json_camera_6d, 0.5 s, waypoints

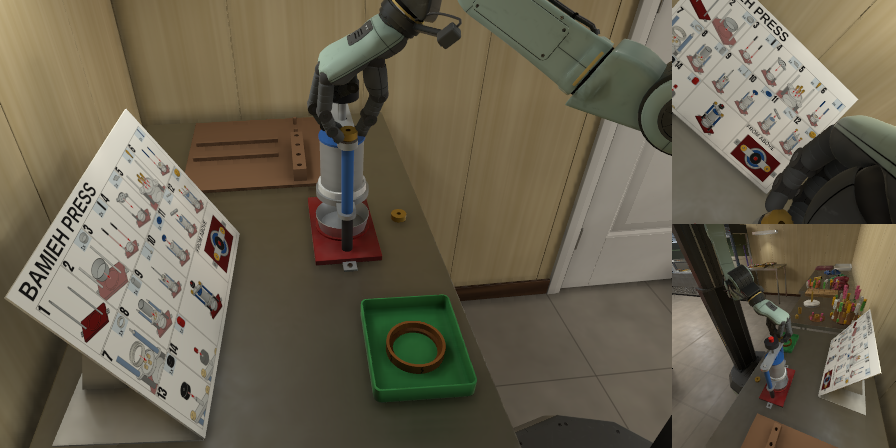R 20 -147 810, 0 74 67, -100 6 -6, 18, tips 16 38 148, 31 74 149, 7 75 149, -13 52 67. Camera 1408, -1 -79 -61
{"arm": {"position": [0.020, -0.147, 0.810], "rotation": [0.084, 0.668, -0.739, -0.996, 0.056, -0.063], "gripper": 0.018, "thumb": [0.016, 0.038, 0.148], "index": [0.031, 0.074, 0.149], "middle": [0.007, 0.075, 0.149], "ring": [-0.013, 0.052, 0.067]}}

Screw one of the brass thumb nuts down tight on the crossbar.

{"arm": {"position": [0.019, -0.148, 0.811], "rotation": [0.081, 0.670, -0.738, -0.997, 0.055, -0.060], "gripper": 0.025, "thumb": [0.016, 0.033, 0.148], "index": [0.032, 0.079, 0.149], "middle": [0.006, 0.079, 0.149], "ring": [-0.013, 0.051, 0.067]}}
